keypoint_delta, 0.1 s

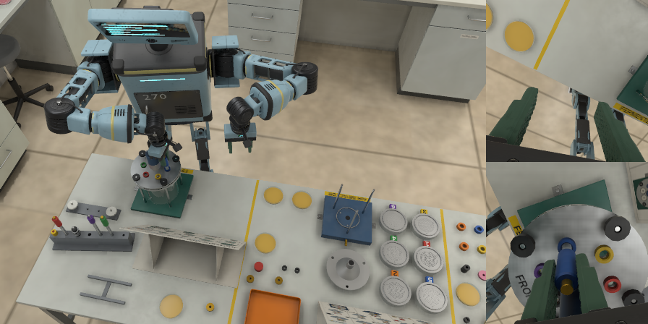R -303 1280 940, 1 100 0, -28 1 -96, 20. L -9 1200 933, 0 100 0, -100 0 -7, 60. Base. Camera 1539, 0 81 59, 100 0 0

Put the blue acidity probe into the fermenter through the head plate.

R500520501492500480503500518 L500500500 B500500500
